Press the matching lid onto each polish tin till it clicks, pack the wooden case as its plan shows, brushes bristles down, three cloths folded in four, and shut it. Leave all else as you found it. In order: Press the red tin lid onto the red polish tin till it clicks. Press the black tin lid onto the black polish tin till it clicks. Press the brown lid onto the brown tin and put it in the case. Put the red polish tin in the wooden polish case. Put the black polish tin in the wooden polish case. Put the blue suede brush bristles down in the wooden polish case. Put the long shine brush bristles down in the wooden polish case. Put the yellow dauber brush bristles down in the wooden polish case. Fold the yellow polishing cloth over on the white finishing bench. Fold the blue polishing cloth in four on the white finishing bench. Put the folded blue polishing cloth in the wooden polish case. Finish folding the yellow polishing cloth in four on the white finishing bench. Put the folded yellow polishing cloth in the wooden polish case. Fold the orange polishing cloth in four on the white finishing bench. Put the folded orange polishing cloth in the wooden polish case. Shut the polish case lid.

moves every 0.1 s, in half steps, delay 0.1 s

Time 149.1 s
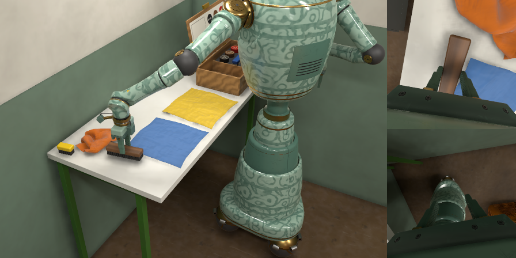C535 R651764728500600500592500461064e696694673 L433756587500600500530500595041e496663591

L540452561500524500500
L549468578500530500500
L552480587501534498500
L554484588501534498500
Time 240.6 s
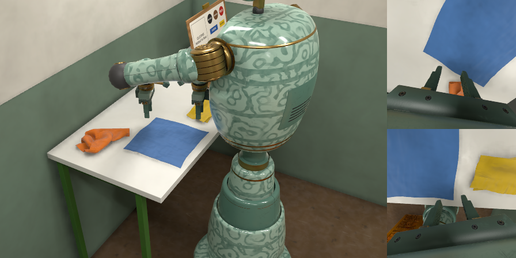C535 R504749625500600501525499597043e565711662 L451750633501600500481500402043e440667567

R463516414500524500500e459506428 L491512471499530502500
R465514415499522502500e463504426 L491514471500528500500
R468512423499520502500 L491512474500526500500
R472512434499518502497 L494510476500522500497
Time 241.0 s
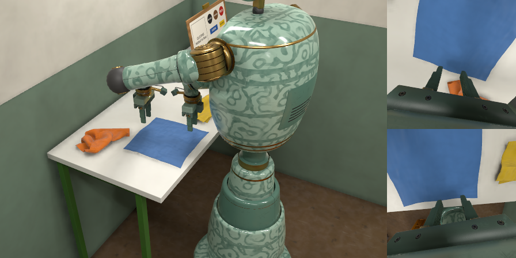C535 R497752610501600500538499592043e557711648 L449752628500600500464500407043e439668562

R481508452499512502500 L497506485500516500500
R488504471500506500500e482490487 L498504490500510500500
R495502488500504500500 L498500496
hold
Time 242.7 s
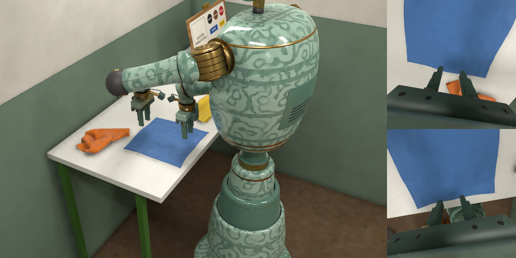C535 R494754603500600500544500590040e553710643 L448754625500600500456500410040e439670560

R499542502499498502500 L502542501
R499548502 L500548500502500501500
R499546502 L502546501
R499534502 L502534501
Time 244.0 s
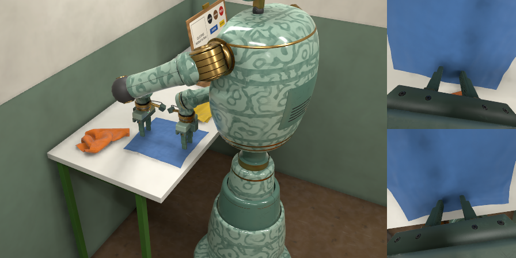C535 R493767603500600500544500590040e554710643 L448768626500600500456500410040e443677563

R501504498 L500504500
R501506498 L500504500
R500506500 L500504500
R500506500 L503506500
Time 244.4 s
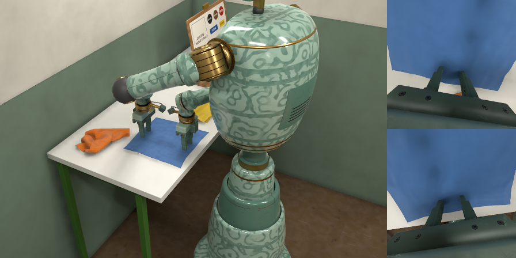C535 R493769603500600500544500590040e554711643 L448769626500600500456500410040e443678563

R500506500 L501506498
L501506498
hold
hold
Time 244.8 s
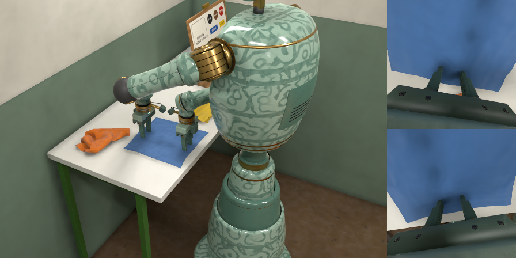C535 R493769603500600500544500590040e554710642 L448769626500600500456500410040e444678563

R502506501500500500494 L501506498500500500495
R502504501
hold
hold
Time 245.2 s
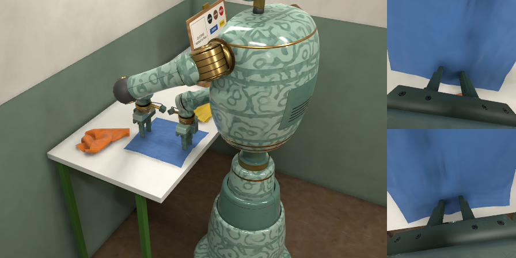C535 R493769603500600500543500590034e554710643 L448769626499600500456500410040e443678563

L501504498
hold
R500506500500500500497 L498504499500500500496
hold
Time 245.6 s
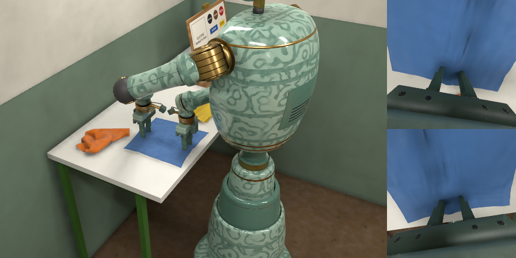C535 R493769603500600500543500590031e554710642 L448769626499600500456500410031e443678563

R502504501
L501506498
R502504501500500500496 L501506498500500500496
hold
hold
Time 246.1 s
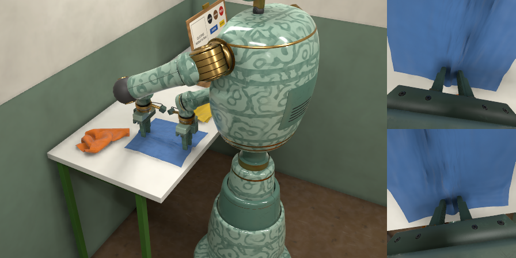C535 R493769603499600500543500590027e554710643 L448769626499600500456500410027e444678563

R502506501 L498504499
R502506501498500499495 L498504499500500500495
hold
L501506498
R500504500
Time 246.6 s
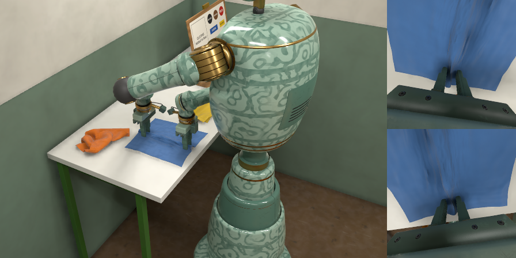C535 R493769603500600500543500590023e554710643 L448769626499600500456500410022e444678563

R500504500500502500497 L500506497500500500497
hold
R503504500500500500500
hold
R502506501500500500495 L500504497500500500495
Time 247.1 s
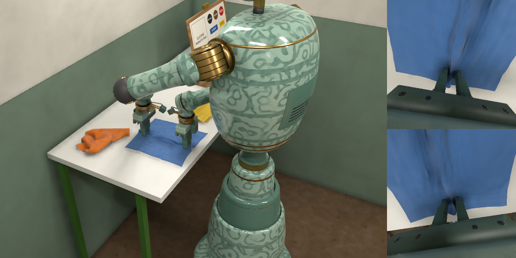C535 R493769603500600500544500590020e554710642 L448769626499600501456500410020e443678563

hold
L500506500
R502504501
R502504501500500500496 L501506498498500499496
hold
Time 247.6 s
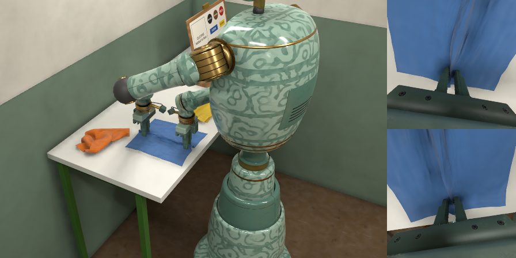C535 R493769603500600500544500590011e554711643 L448769626499600500456500410011e444678563

R502506501 L500504497500500500500
hold
R502506501500500500494 L501506498500500500495
R502504501500500500494 L500506500500500500495
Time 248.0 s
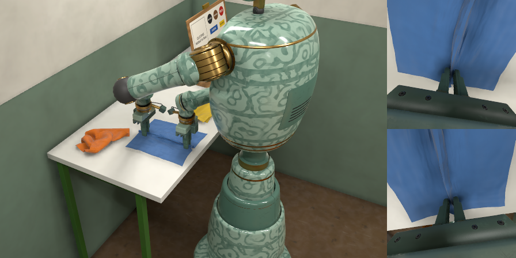C535 R493769603499600500544500590002e554711643 L448769626500600500456500410003e443678563

hold
hold
R500506500
L500504497
hold
R502504501
L500506497
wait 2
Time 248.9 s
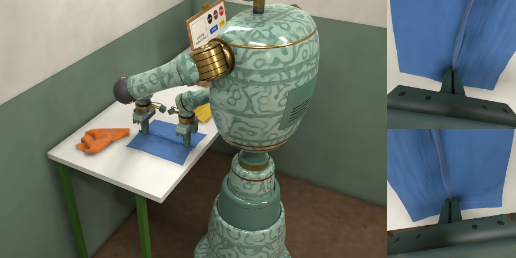C535 R493769603499600500544500590002e554711643 L448769626500600501456500410003e443678563

R502506501
hold
hold
hold
hold
R502504501
hold
hold
R502506501
hold
hold
hold
R502504501
hold
hold
R502506501
hold
hold
hold
R502504501
hold
hold
R502506501
hold
hold
hold
hold
R502504501
hold
hold
R502506501
hold
hold
hold
R502504501
hold
hold
R502506501
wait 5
R500498500 L500498497
R500490500 L498490496
R498474496e489492509 L498474496498500499495
R500460494e481486516 L498460496
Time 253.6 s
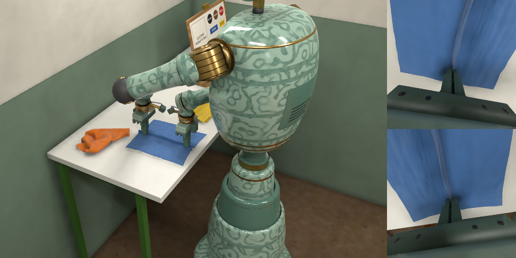C535 R493766603500600500544500590002e554710643 L448767625500600500456500410002e443677562

R497448492501500498500e478484510 L497448495
R495444490 L493444489
R493442486e477484499 L493442486
R492442485e468476510 L493440484
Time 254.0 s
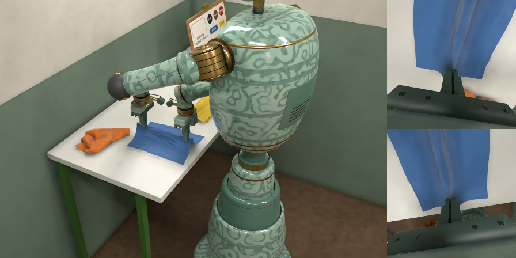C535 R492754601500600500544500590002e550707645 L447754623500600500456500410002e439670558

R490440484e465472507 L493440484
R492442482 L493442484
R492442482 L492442485
R492442482e466468503 L490442484
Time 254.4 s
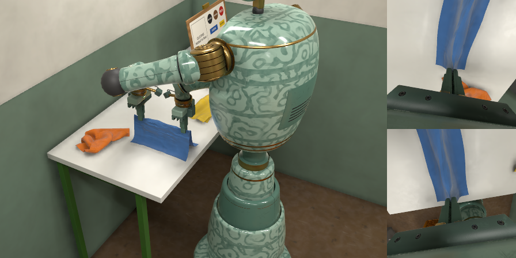C535 R490741597500600500544500590002e543702645 L445742620500600500456500410002e436663553

R493446486e461460514 L492448485
R495454488e466462513 L495456488
R495468490e477472509 L497468492
R498480493e484478507 L497478495
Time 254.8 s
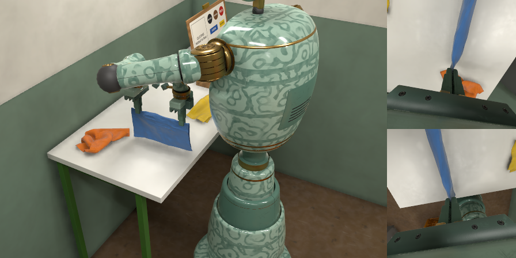C535 R489733595500600501544499590002e536695647 L443733617500600500456500410002e435658549

R500490497498500499500
hold
L501500498
hold
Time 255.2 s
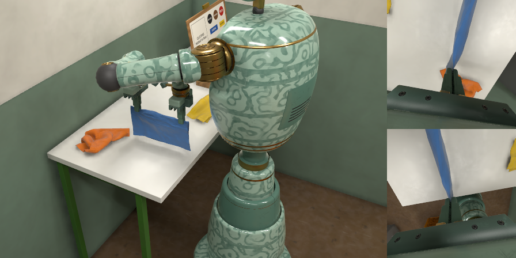C535 R488732595501600500544500590002e535693648 L443733617500600500456500410002e435657548

hold
hold
hold
hold
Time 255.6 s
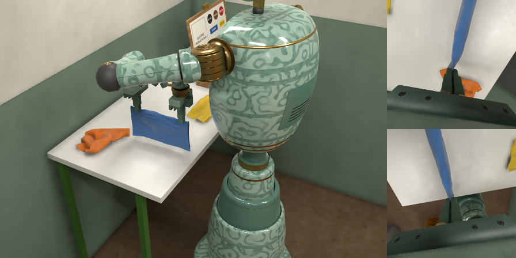C535 R488732595501600500544500590002e535693648 L443733617500600500456500410002e435657548

hold
hold
hold
hold
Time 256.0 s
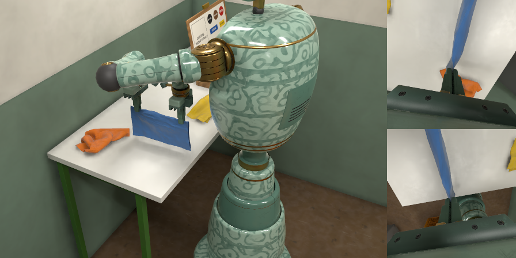C535 R489732595501600500544500590002e535693648 L443733617500600500456500410002e435657548

hold
hold
hold
R502502501 L502502504
R503506505499500502500 L505506507499500502500
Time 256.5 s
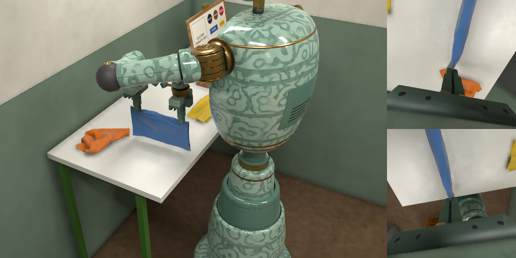C535 R489732595501600500544500590002e535693648 L443733617500600500456500410002e435657548

R508512512497500503500 L508512512496500502500
R511516518495500503500 L511516518495500503500
R513522522495500503500 L512520523495500503500
R513526524495500503500 L515524526495500503500
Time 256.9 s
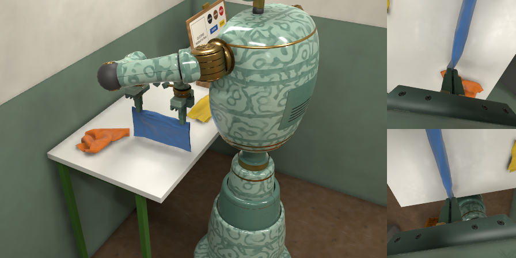C535 R490735597499600497544503590002e540697651 L445736620499600497456496410002e436659555

R515526526492500503500 L515526526493500505500
R515524526492500503500 L515524526493500505500
R515526526493500505500 L516524527493500505500
R515526526495500503500 L516526527495500503500
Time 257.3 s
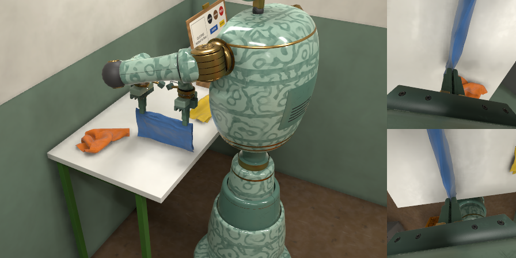C535 R493741603496600492544509590002e547702657 L448741625496600492456491411002e438662564

R515526526495500503500 L515526526495500503500
R515526526493502505500 L515524526493500505500
R515526526493502505500 L516524527493500505500
R516526527492500503500 L516526527493500505500
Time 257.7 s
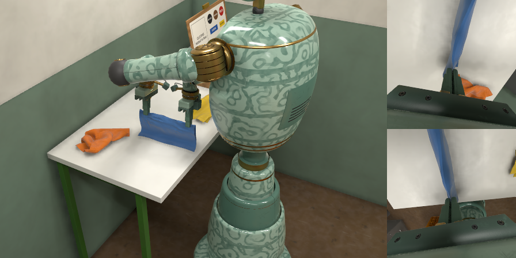C535 R496746608493599488544514589002e555706661 L451747631493599487456485411002e442666574

R515526526492500503500 L515526526493500505500
R515526526493500505500 L515524526493500505500
R515526526493500505500 L516524527495500503500
R515524526493500505500 L516524527495500503500
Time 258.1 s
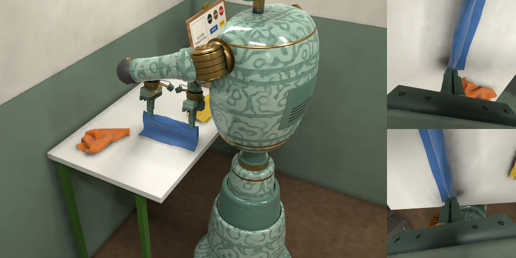C535 R499753614490598482543521588002e564709665 L454753638490598481457479412002e447669583

R515524526493500505500 L515526526493500505500
R515524526493500505500 L515526526493500505500
R516526524493500502500 L516526524493500505500
R516526524493500502500 L515524526493500505500
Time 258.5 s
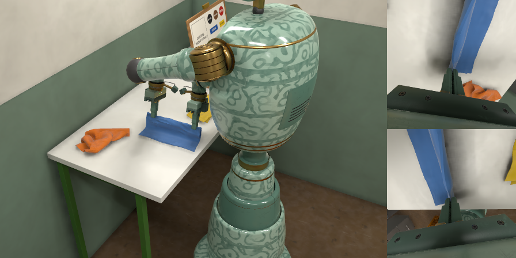C535 R502757619487597477542526587002e572710669 L457758642488597477458474413002e455674591

R515526526493500505500 L515524526493500505500
R513524524493500505500 L515524526493500505500
R513522522495500503500 L515522523495500503500
R512518520495500503500 L513518519495500503500
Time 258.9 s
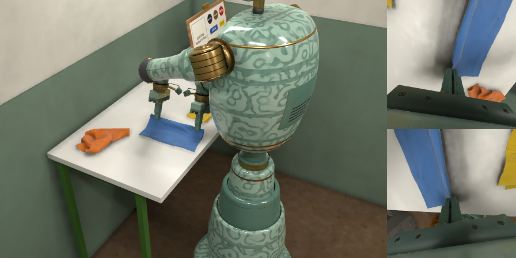C535 R505763625485595472542532585002e579711672 L460763648485595471459468415002e466678600

R508514515 L507512514
R505508510 L505508510
R503504503499500502500
L500500500499500502500
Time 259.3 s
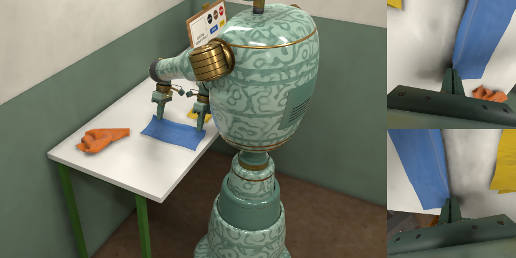C535 R506765627484594470541534585002e582711673 L461765651484594470459466415002e471680603

hold
hold
R500498500500500500520 L501500498500500500520
hold
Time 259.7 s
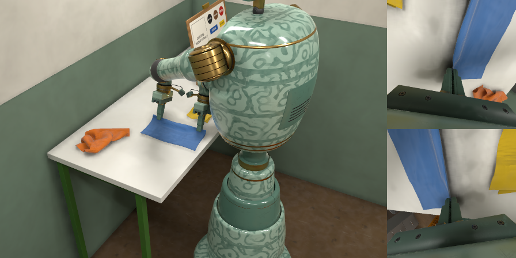C535 R506765627484594470541534585008e582711673 L461766651484594470459465416014e472680603

hold
R500500500
hold
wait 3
R505498504 L505498507
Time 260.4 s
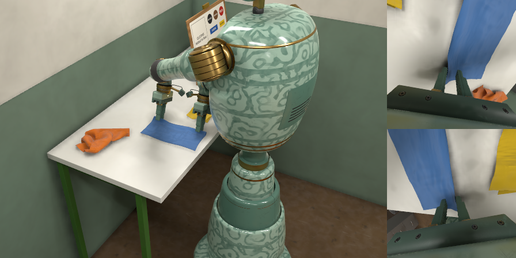C535 R506765627484594470541534585022e582711673 L461766651484594470459465416022e472680603

R507494511501500498503 L507494514501500498503
R508486518505496497500 L511486515505496497500
R507478519511492496504 L510476513511492496506
R503468515518484494500 L508468506520486496500
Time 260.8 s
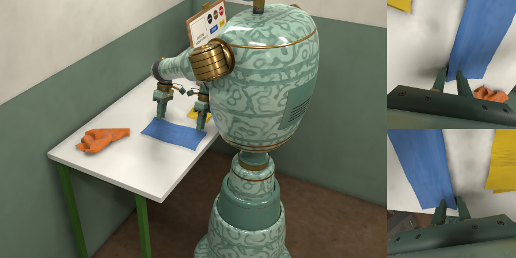C535 R507763631486595473539530587029e581710675 L463763653486595473461469413029e471678603

R498464512523480491503 L507462495525480492503e420466452
R494468508521474494500 L504468480524472494500
R489478507517468496504e463488500 L500476469517468496504
R486488507511466499500e467490498 L500486463510466498500
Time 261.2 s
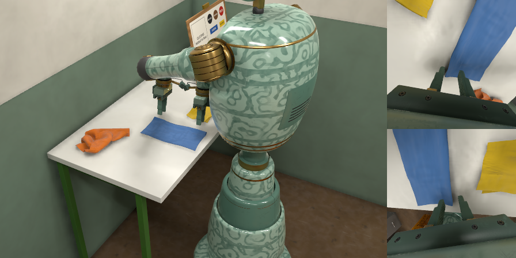C535 R506757633493599485523516596036e573706677 L464757650493599486477485404036e456672593

R486490507508464499503e470488501 L498488459507464498503
R486492507508464499500 L495492456507464498500
R485492508508464499503 L495492456507464498503
R484492507508464499500 L495492456507464498500
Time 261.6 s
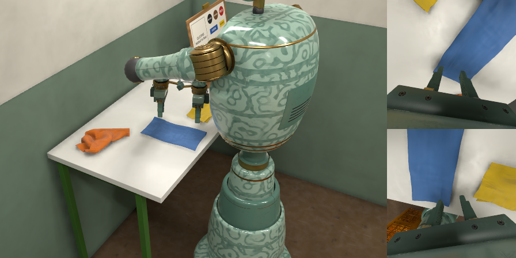C535 R504755634496599490501510599042e567704677 L463755643496599490499490401042e448670583

R484492507508464499504 L497492458508464499504
R484492507508464499500 L495492459508464499500
R486492507508464499503 L495492459508464499503
R484492507508464499500 L497494458507464498500
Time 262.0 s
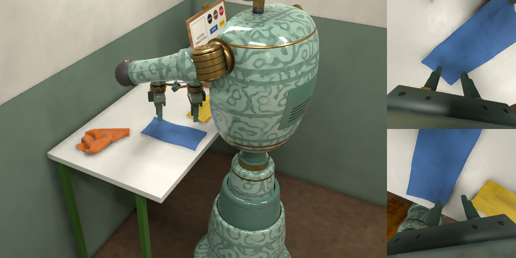C535 R500753636499600496472504596049e562701677 L462753633499600497528497404049e442668572

R484494507508466499503 L499494457507464498503
R479496506506464500500 L503496463504464498500
R478498505503464500503 L508498470503464500503
R473498504500464500500 L514500475500464500500
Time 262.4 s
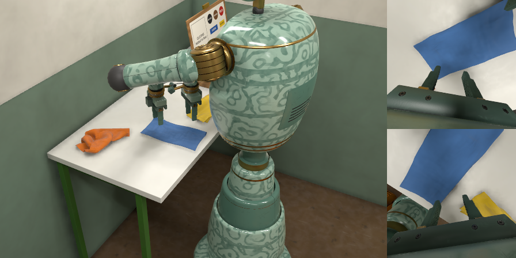C535 R496753637500600500451500587055e557699676 L462752626500600500550500413055e439667564

R471498504500464500503 L516500475500464500503
R472500502500464500500 L518500476500464500500
R472500502499464502503 L518502476500464500504
R472500502499464502500 L517502477500464500500
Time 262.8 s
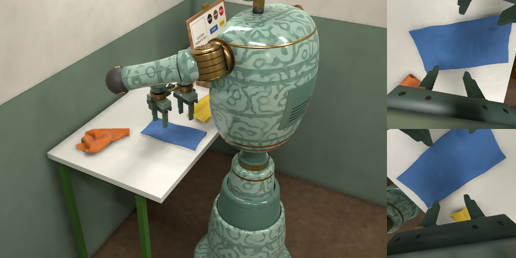C535 R490753638501600500430500571061e552697674 L466753621500600501571501429062e439668560

R471500504500464503503 L517500477500464500500
R473502501502466501500 L515500479500468500500
R479500500500472500500 L514502480498472499503
R485500503500480500500 L512502486498480499500
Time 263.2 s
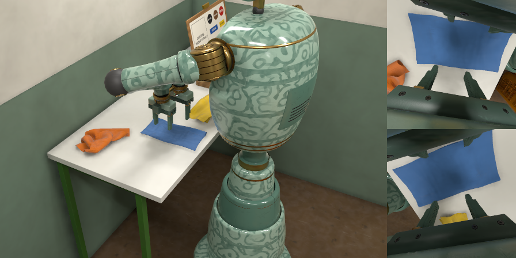C535 R484753638500600500414500551064e548695671 L469753616499600500586501449065e438668558

R490498502499488502500 L509500492500488500500e498494499
L504498498500494500500
R500500500502498501500 L500498500
hold
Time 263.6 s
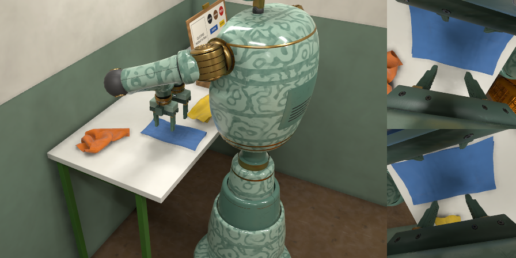C535 R482753639500600500410500544064e548695671 L470753615500600500590500456065e438667558

R501500498500500500500
L501500498
R500504500 L503506500
R500514500500500500497 L506514500500500500497
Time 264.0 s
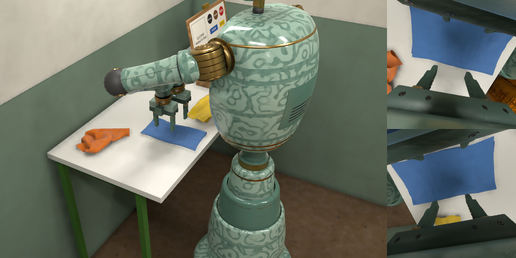C535 R482754639500600500410500544064e548695670 L470754615500600500590500456065e438668558

R501528498 L507528501
R504540498 L508540499
R504544498 L508546499
R504544498 L511546499
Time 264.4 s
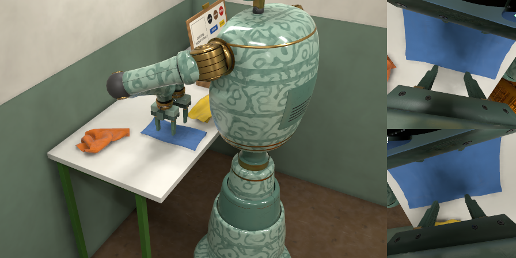C535 R483762638500600500410500544061e548697668 L472762615500600500590500456062e440673559

R503532500 L508534499
R504522498 L506520500500500500497
R501510498 L504508501
hold
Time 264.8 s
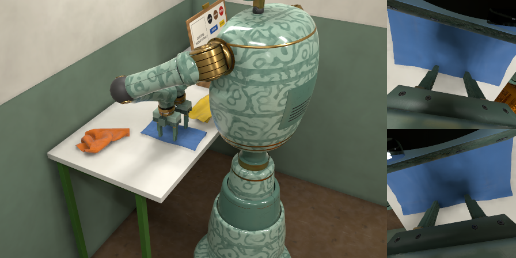C535 R483766638500600500410500544061e549699666 L473767615500600500590500456059e442676560

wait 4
R500500500 L500502500
R500504500 L500504500
R500506500 L501506498
R501506498 L501506498
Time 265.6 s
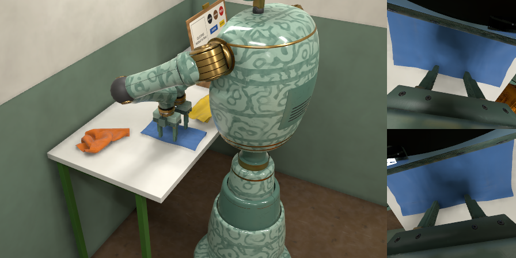C535 R483767638500600500410500544061e549699666 L473767615500600500590500456059e442676560

R501506498500500500497 L501506498
R501508498 L500506500
R500508500 L500506500
R500508500 L500506500
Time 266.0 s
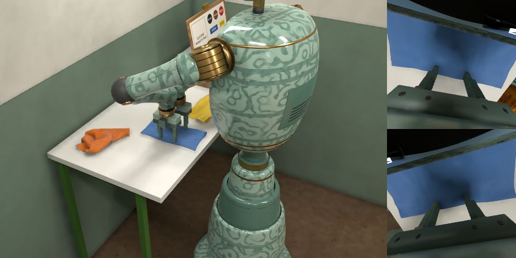C535 R483769638500600500410500544058e549699665 L473769615500600500590500456059e443677561

R502508501 L500508500
hold
hold
hold
R503506500498500499497 L500506500500500500495
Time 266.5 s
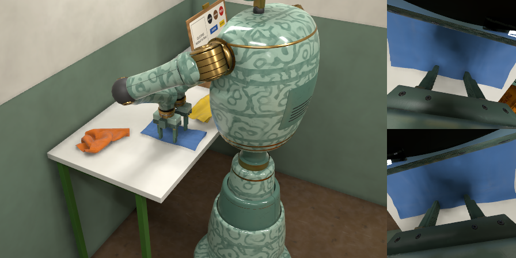C535 R483769638500600500410500544058e549699665 L473769615500600500590500456059e443677561

hold
hold
hold
R500508500498500499495 L501506498500500500497
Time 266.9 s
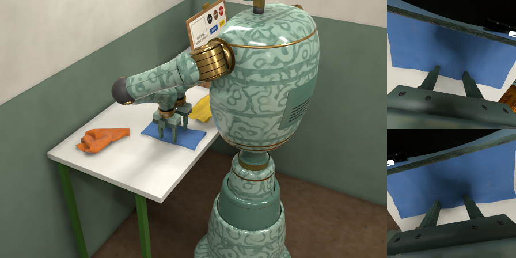C535 R483769638500600500410500544055e549699665 L473769615500600500590500456054e443677561

hold
R503506500
hold
R503506500501500498497 L498506499501500498495
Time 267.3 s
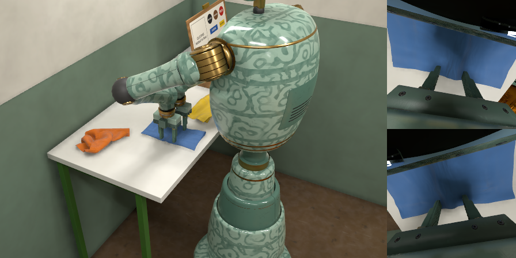C535 R483769638499600500410500544050e549699665 L473769615500600500590500456051e443677561

hold
R503508500
R503508500498500499500
R503506500498500499495 L501506498499500502496
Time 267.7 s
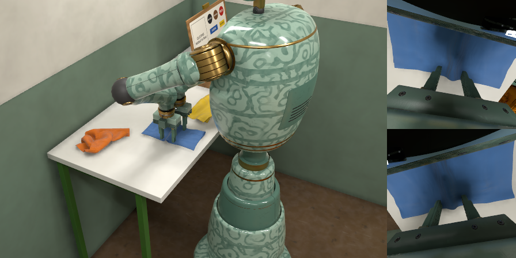C535 R483769638500600500410499544048e549699665 L473769615500600500590500456047e443677560

hold
hold
R503508500
R503508500498500499496 L500506497500498500496
